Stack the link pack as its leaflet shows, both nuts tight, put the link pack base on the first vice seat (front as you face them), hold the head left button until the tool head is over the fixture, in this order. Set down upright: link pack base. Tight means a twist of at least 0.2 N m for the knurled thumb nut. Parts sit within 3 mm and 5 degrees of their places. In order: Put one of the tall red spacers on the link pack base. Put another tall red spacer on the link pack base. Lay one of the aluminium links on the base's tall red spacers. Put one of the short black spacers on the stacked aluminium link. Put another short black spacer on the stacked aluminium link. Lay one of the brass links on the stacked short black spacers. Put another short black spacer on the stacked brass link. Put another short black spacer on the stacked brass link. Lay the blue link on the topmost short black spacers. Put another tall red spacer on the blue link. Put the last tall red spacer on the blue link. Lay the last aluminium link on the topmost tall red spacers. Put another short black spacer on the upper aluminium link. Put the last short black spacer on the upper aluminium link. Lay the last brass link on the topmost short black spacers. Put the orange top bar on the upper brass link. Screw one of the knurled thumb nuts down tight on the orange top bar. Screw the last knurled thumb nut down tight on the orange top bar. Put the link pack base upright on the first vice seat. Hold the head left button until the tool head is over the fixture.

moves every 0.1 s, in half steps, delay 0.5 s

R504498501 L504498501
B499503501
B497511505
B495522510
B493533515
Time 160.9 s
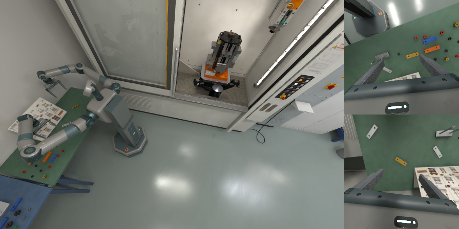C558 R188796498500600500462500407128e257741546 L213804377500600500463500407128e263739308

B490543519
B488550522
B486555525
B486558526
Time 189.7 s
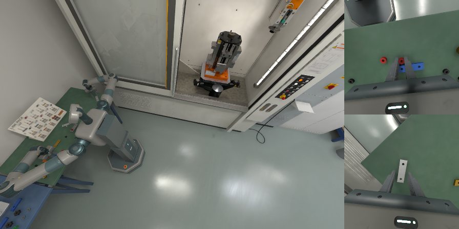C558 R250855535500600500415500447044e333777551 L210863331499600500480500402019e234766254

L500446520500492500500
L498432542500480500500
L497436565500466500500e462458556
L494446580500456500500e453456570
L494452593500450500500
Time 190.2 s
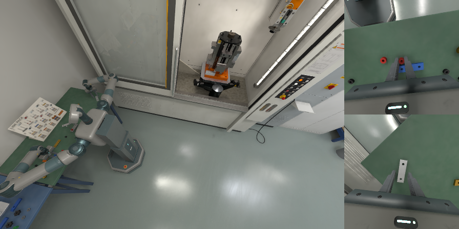C558 R250855535500600500415500447044e333777551 L210862331500600500480500402019e233766254

L495458597502448500500
L495462597502448500500
L495466597502448500500
L495468597502448500500e459470596
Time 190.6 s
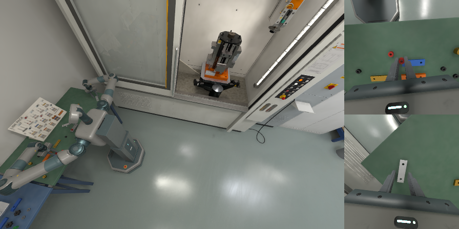C558 R250855535500600500415500447044e333777551 L209852339500600499495499400019e229760261

L493468598502448500500
L495468599502448500500
L495466599502448500500
L495466599502448500500
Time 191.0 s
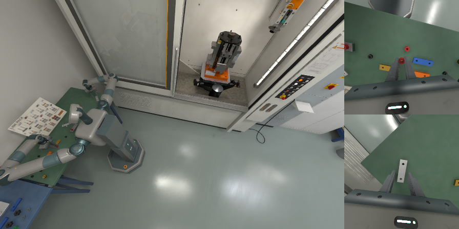C558 R250855535500600500415500447044e333777551 L208846355500600499524499403019e221755275

L495466599502448500500
L495468599500448500500e482472600
L495468599500448500500
L495468599502448500500
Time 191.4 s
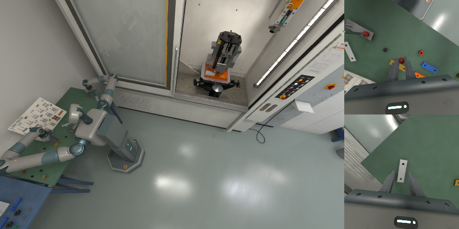C558 R250855535500600500415500447044e333777551 L207841371500600499550500414019e215750290

L495468599502448502500
L495466597502448502500
L493466597502448500500
L493468597502450500500e505480599
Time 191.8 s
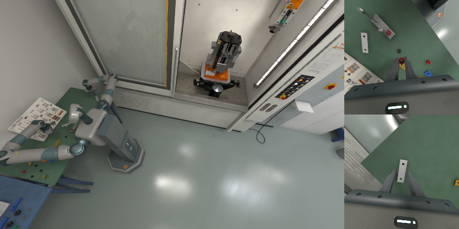C558 R250855535500600500415500447044e333777551 L205836387500600499573499432019e212745306

L494470591502452500500
L497474579500458502500
L500482553500472500500
hold
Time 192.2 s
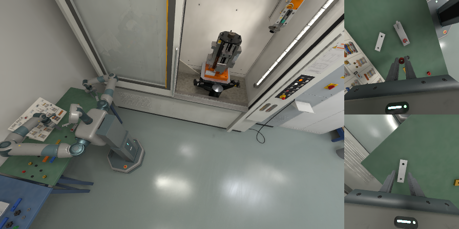C558 R250855535500600500415500447044e333777551 L204831403500600499590500455019e211742321

L500494508502494500500
hold
hold
hold
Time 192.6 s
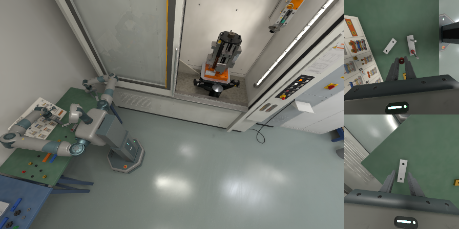C558 R250855535500600500415500447044e333777551 L203828416500600499597500478019e212739334

hold
hold
hold
L518498502
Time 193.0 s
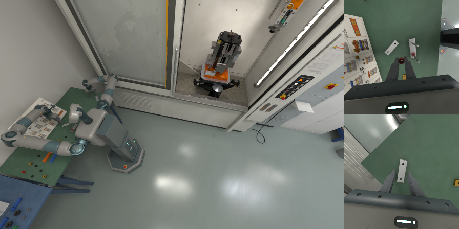C558 R250855535500600500415500447044e333777551 L203827417500600500598500480019e213739335

L535498509
L554500517
L565500521
L569502522
L567504521500498500500
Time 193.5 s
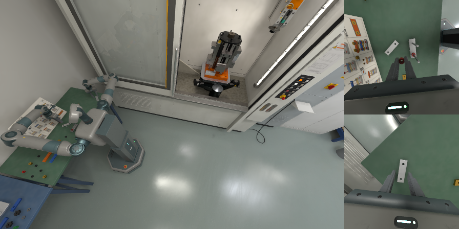C558 R250855535500600500415500447044e333777551 L203827417500600500598500480019e213739335

L560510518
L546516513
L531520506
L518522502
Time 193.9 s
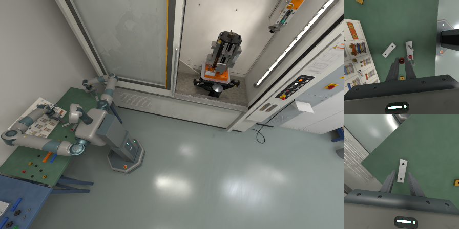C558 R250855535500600500415500447044e333777551 L211827420500600500598500480019e214737339

L508516500
hold
hold
hold
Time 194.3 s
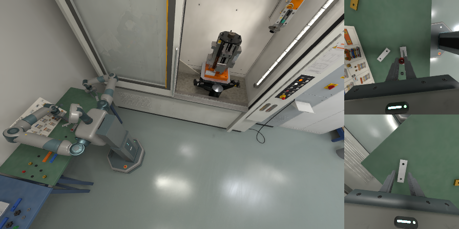C558 R250855535500600500415500447044e333777551 L219829424500600499598500481019e214737343

hold
L501522496e498510508
L501546496
L501578496
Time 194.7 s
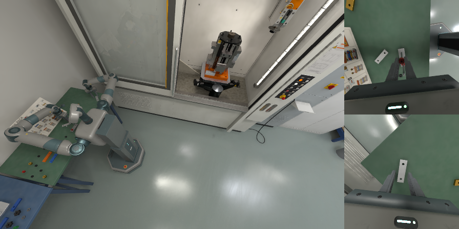C558 R250855535500600500415500447044e333777551 L221832424500600500598500481019e214738343

R500500498 L500596498
R503516496 L502604498
R503534495 L502600498
R503544495 L502582498
R503540496 L503562496
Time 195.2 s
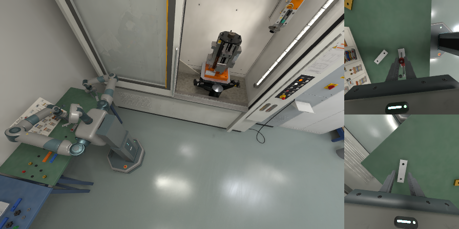C558 R250855535500600500415500447044e333777551 L221836424500600500598500481019e213741344

R502526498500500502500 L502538498
hold
hold
R500500498500500500471 L500500498500500500520
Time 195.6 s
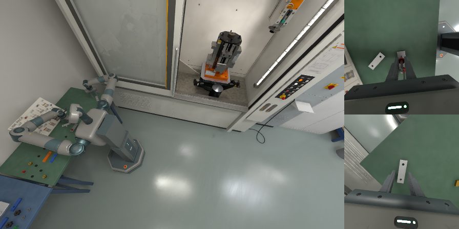C558 R250858535500600500415500447044e333778551 L221852424500600499598500481019e211750348

R500498498 Le501498504
hold
hold
L502498498
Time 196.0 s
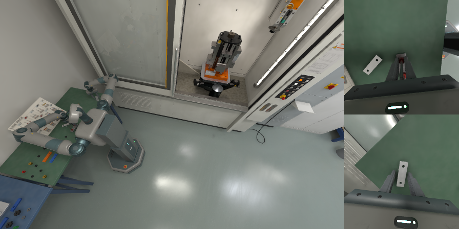C558 R250863535500600500415500447044e333779551 L221859424500600500598500481019e210754348

hold
hold
R498470487500502500500 L499476484
R493444474500504500500 L496456467
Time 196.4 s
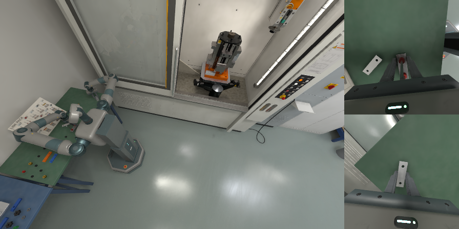C558 R250863535500600500415500447027e332779551 L220859424500600499598500481039e210753349

R477428442500510500500e468480498 L487454430
R465430409500516500500e442474497 L482468395
R453442385500522500500e416472494 L475484371
R448452371500524500500 L473492360
R447460367500524500500 L471496358
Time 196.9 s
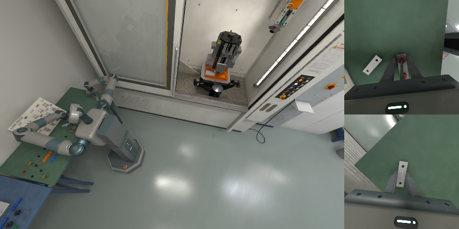C558 R250861534500600500415500448027e332778551 L220858423500600499598500481039e210751347

R447462365500524500500 L469498357500500500500e509496363
R447464363498526500500 L465498358e515498364
R447464363498526500500 L463500358e521502363
R446464363498526500500 L461500358e527508365
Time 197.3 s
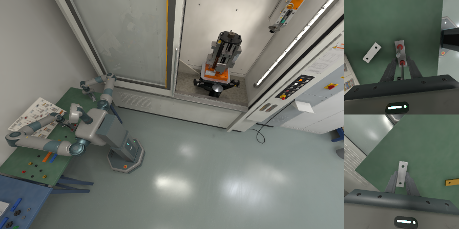C558 R244851520500600500411500455027e322774550 L217853408500600500598500481039e209747329

R446466363500526502500 L461502358e534508370
R446466363500524502500e373466440 L458502359
R447464363500524502500e373464430 L458502359
R446464363498526500500e376464425 L460502360e549542367
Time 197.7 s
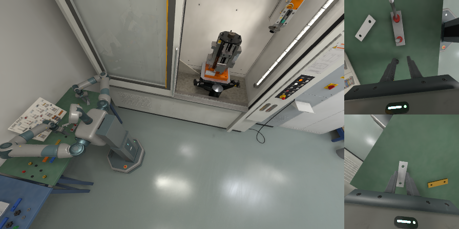C558 R236845499500600500405500468027e303770546 L212852385500600500598500481039e211746306

R446466363498526500500 L460502360e554550370
R446466363498526500500 L461502358e558548381
R446466363500524502500 L459502357e561534396
R447464365500524502500 L458502359e565540399
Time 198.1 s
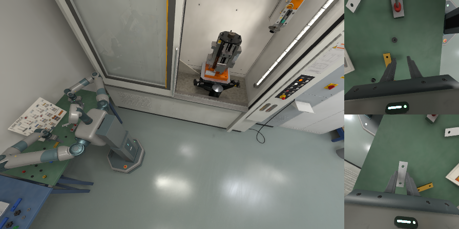C558 R227840478500600500402500482027e283765537 L205853363500600501598500481039e218747285

R447464367500524502500 L458502359e565546407
R448466370500524502500 L460502360
R451468374500524502500 L460502362
R458474392498522502500 L461500366
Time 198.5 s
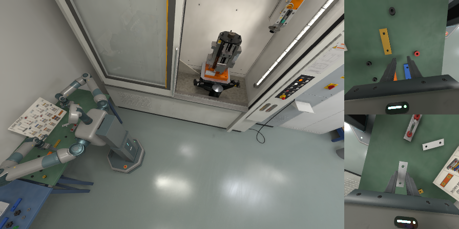C558 R218835456500600500400500496027e265759524 L198853341500600501598500481039e227754264

R466478414498516502500 L464500373
R480484447498510502500 L469500390
R491490474 L476500414
L487498444
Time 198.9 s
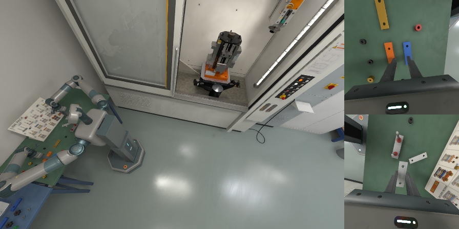C558 R209830435500600500400500509027e250755506 L192854319500600501598500481039e239761250

hold
L498496489
hold
hold
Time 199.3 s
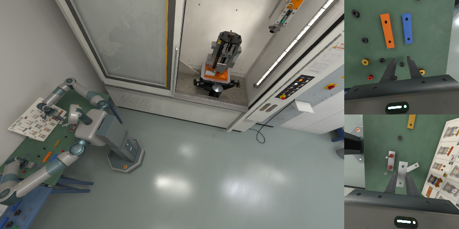C558 R204827422500600500402500518027e244753497 L186855299500600501598500481039e247765242

L502498500
hold
hold
L503498505e493492507
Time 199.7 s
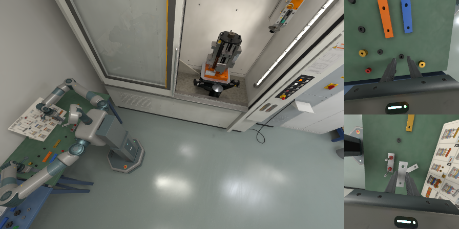C558 R204826421499600500402499518027e244753497 L184855294500600500598500481039e248765241

R503498505 L503496507
L503496507
hold
hold
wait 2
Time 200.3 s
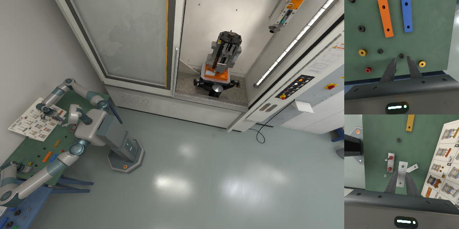C558 R204826421499600500402500518027e244753497 L184855293500600500598500481039e248765241

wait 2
R517500497
R533500490
R548502485
R558502483500502498500e502490498
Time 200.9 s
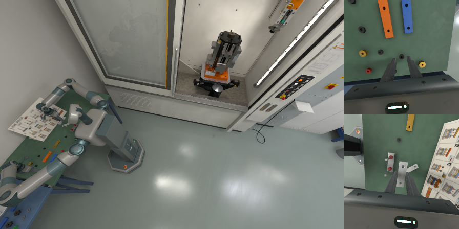C558 R204827421499600500402500518027e244753497 L184855294500600500598500481039e248764241

R561504481
R561506481
R550512483
R539516489
R525520495
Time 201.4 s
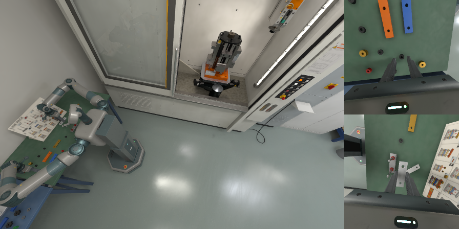C558 R208827420499600500402499518027e244752497 L184855294500600500598500481039e248764241

R515520499
R506514499
hold
hold
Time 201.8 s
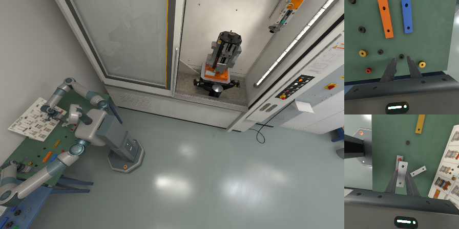C558 R217828417500600500402500519027e244751497 L184855294500600500598500481039e248764241

hold
hold
R502520502
R502542502
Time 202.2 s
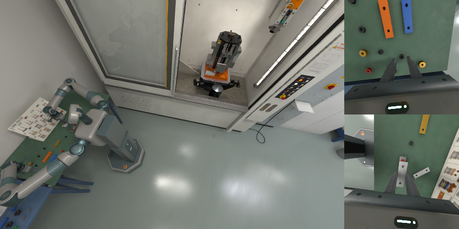C558 R219832416500600500402500519027e244753497 L184855294500600500598500481039e248764241

R504570503
R504586503 L502500502
R504590501 L503518505
R504586501e487552493 L503536507
R502572502e489540492 L503544507
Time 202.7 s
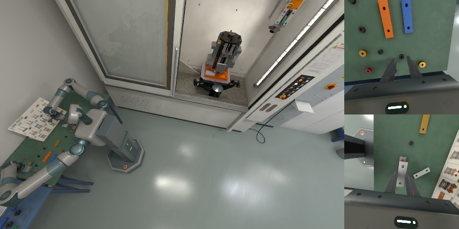C558 R219833416500600500402500519027e244755497 L184854294500600500598500481039e248764241

R502556502e491534492 L503542505
R502534502 L504528503
L504514503
hold
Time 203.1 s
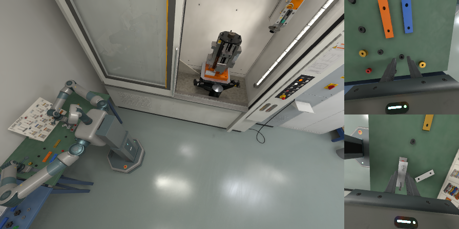C558 R219847416501600500402501519027e242764497 L184856294500600500598500481039e247765242

R504500501500500502519 L502498502500500500474
hold
hold
hold
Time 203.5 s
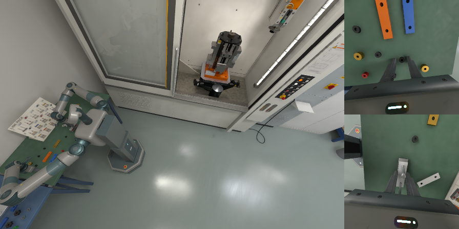C558 R219855416501600500402501519027e241768496 L184862295500600500598500481039e246767242

hold
L502498500500500500492
hold
hold
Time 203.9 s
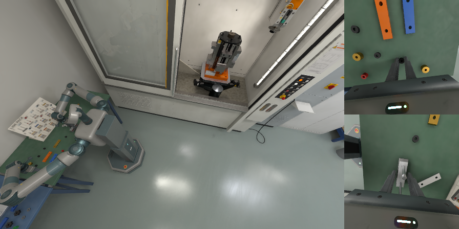C558 R219856416500600500402500519046e241768496 L184863295500600500598500481018e246767243

hold
R505478515 L504470511
R508462532 L507444526
R513460566 L512428562
R520472596 L519430598e464462538
R517484620 L522442625e443458560
R511490631 L523452639
R502492633 L525460643
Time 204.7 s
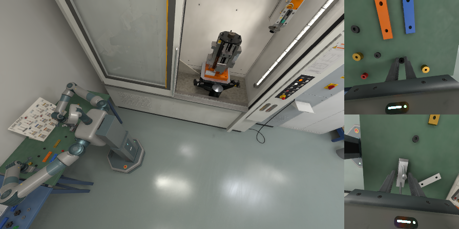C558 R219854417500600500402500519046e242766498 L184861295500600500598500481018e246766242

R492490633e580498581 L527464644
R484490633e577500572 L526466646
R480490635e577500566 L526466646
R476490634e570504557 L528466648
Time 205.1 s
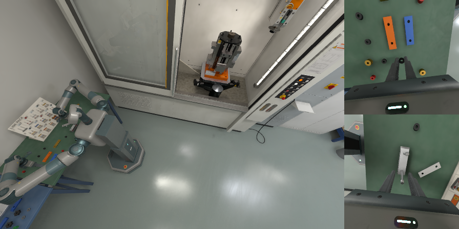C558 R221850432499600499402499519046e252765512 L186851310500600500598500481018e239760250

R476490634e564504547 L528466646
R477490628 L526464646
R478490620 L526466646e449466624
R482492602502500500500 L526466646
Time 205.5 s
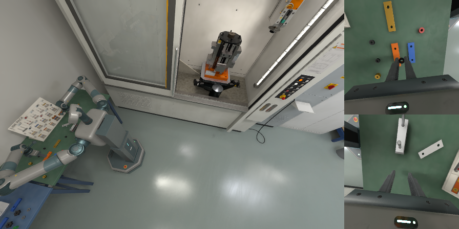C558 R219849452500600499402500519046e265765525 L190845333500600500598500481018e228754263

R484492580 L526466646
R490494551 L526466646
R495496526 L527468644e473478635
L527468644
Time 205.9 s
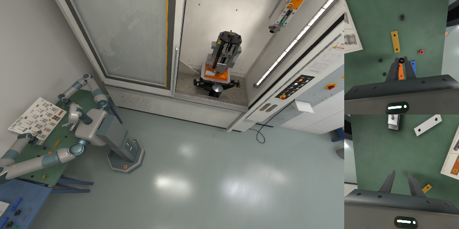C558 R215848473500600499402500519046e276765533 L193840356500600500598500481018e219749281

L525466643
L525466640
L525468633
L522474614
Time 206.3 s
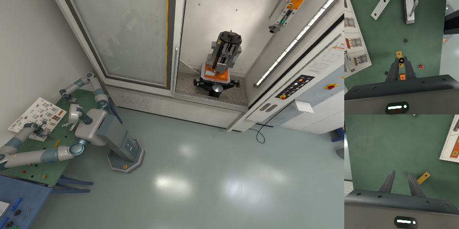C558 R212847486500600499402500519046e280766536 L197835380500600499598500481018e213744302

L519478591
L511486557
L507490528
hold
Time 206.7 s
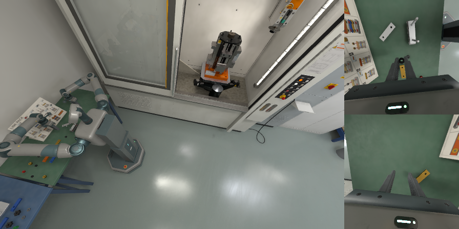C558 R212847487500600500402500519046e280766536 L200830403500600499598499481018e211741323

hold
hold
hold
hold
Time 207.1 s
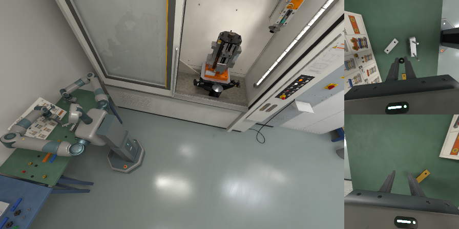C558 R212847487500600500402500519046e280766536 L203827417500600500598500481018e212741334

hold
L501498494
R501496494 Le502498502
L501498494
hold
